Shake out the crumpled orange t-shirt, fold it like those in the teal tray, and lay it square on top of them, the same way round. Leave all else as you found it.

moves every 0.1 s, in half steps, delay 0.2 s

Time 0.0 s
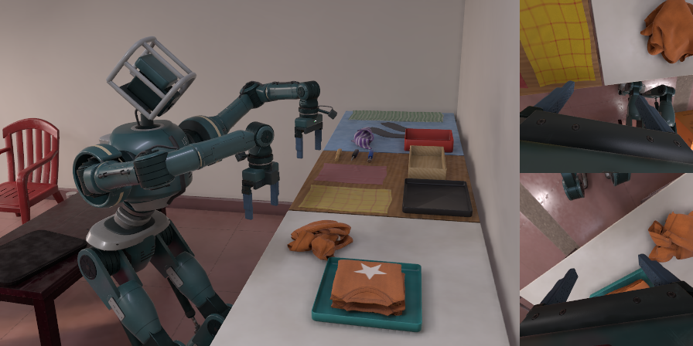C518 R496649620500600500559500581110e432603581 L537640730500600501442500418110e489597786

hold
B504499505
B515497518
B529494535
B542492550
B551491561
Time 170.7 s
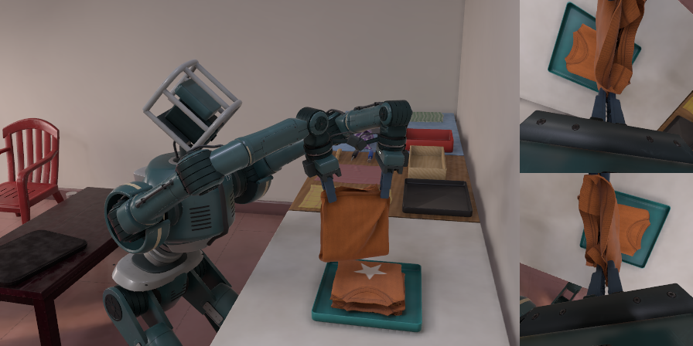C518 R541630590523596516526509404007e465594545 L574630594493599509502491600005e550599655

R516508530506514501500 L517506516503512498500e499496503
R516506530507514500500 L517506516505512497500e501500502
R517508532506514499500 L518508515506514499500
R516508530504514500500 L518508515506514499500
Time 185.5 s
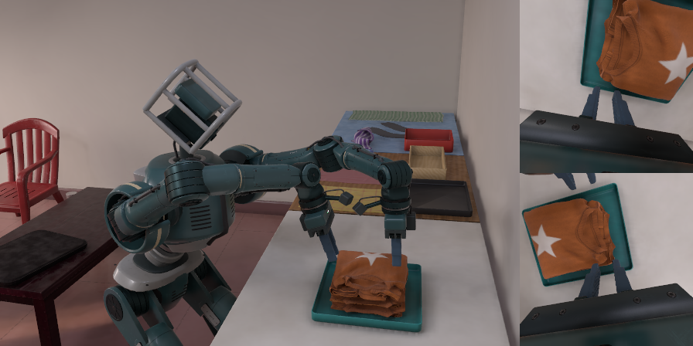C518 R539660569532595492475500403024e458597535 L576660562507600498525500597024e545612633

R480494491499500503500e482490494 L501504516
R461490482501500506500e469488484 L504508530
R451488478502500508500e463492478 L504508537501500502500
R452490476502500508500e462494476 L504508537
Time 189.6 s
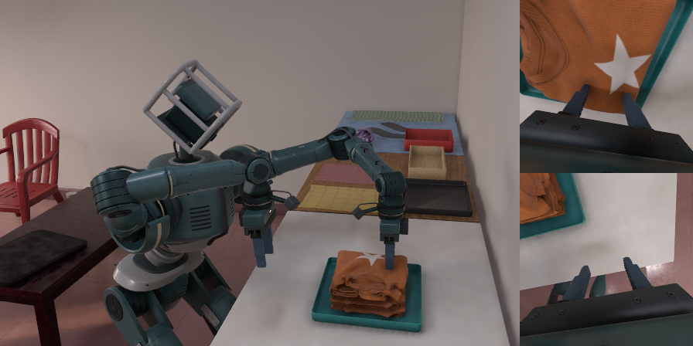C518 R498650549508600498475500403060e424596519 L579678594503600499526500597060e559615667

L500512500
L500512500
L500512500
L500512500
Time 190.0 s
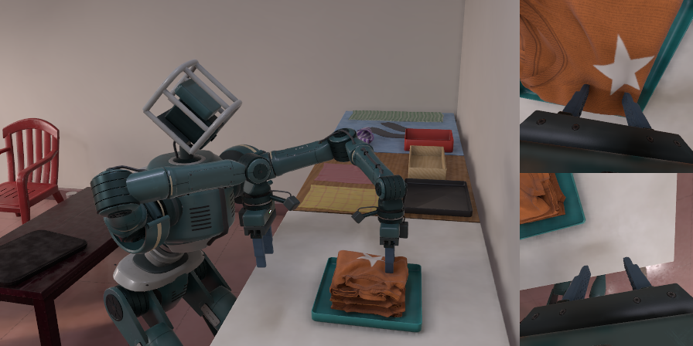C518 R498650549508600498475500403060e424596519 L579680594503600499526500597060e559616667

L500512500
hold
L500500500
hold
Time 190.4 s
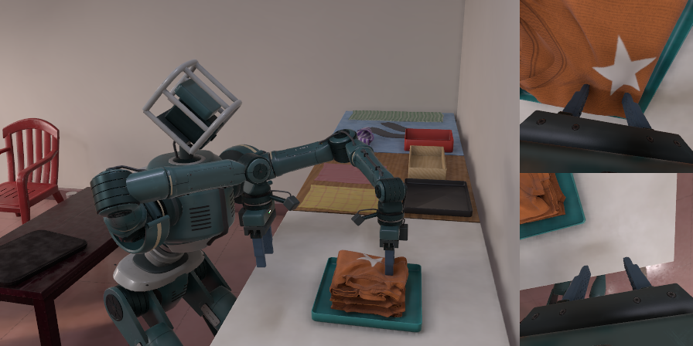C518 R497650549509600498475500403060e424596519 L579682594503600499526500597060e559616667

hold
hold
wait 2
L501488502
L501474502
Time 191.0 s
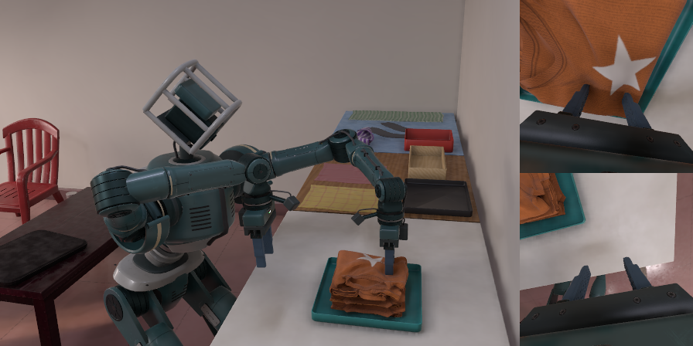C518 R498650549508600498475500403060e424596519 L579681594503600499526500597060e559616667

L501468502
L500470500
L497472499
L497474499
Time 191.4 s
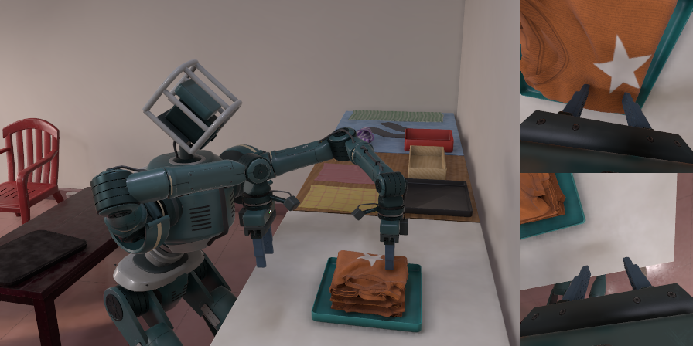C518 R498650549508600498475500403060e424596519 L579675594503600499526500597060e558614668

L498480501
L498484501
L492488502498500501500
L483490503
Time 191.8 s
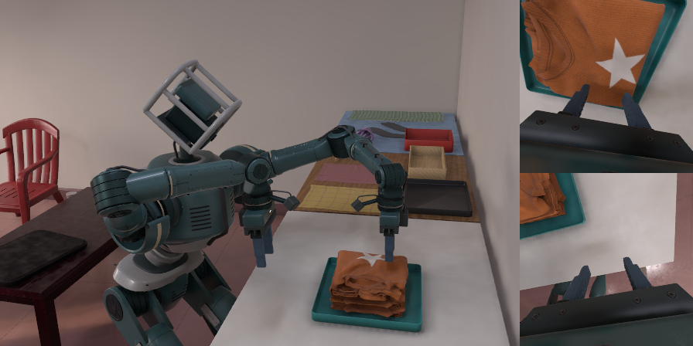C518 R498650549508600498475500403060e424596519 L579671594503600499526500597060e558612668

L472492508501500502500e497488511
L461492510e496486512
L451494512499500503500e496488517
L442496512500500504500
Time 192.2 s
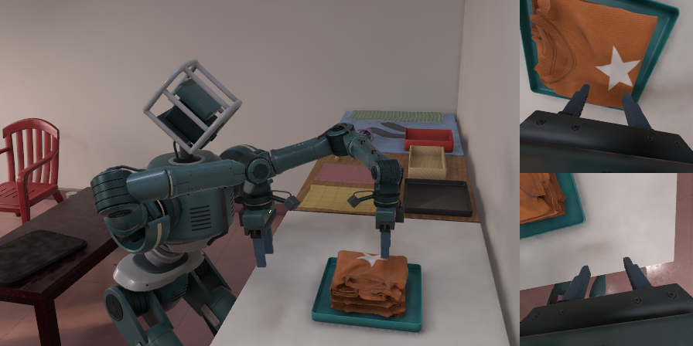C518 R498650549508600498475500403060e424596519 L574669596502600499526500597060e557610670

L437496516
L437496516
L457498510501500502500
hold
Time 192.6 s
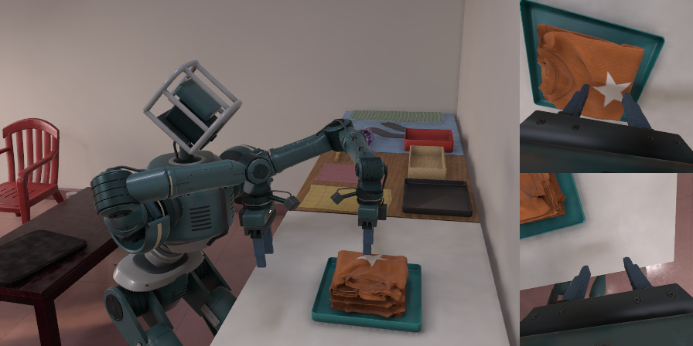C518 R498650549508600498475500403060e424596519 L560668599501600499525501597060e557609675

hold
hold
hold
hold
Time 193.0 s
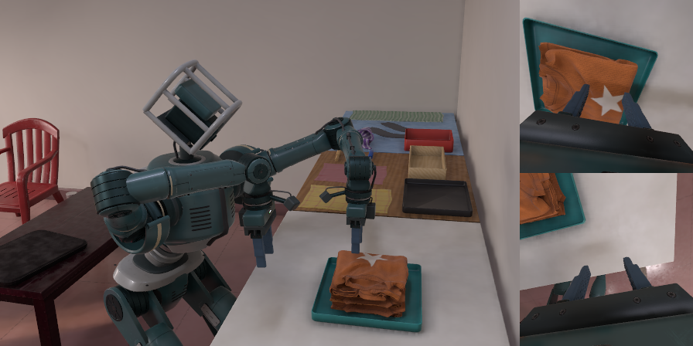C518 R498650549508600498475500403060e424596519 L558668599500600500525500597060e557609675

hold
L499500498
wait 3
L500504500
L500508500
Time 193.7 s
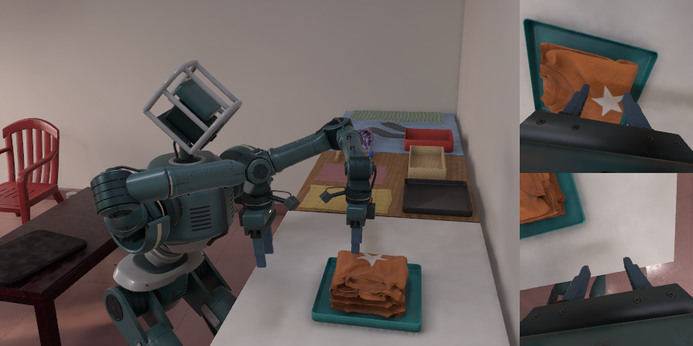C518 R498650549508600498475500403060e424596519 L558668599500600500525500597060e557609675

L500510500
L500512500
L500512500
L499512503
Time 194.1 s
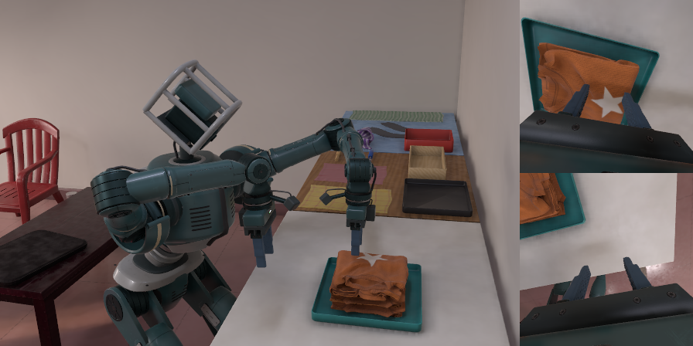C518 R498650549508600498475500403060e424596519 L558670599500600500526500597060e557609675

L499512503
L500512500e500498500
L499510498
L498510501
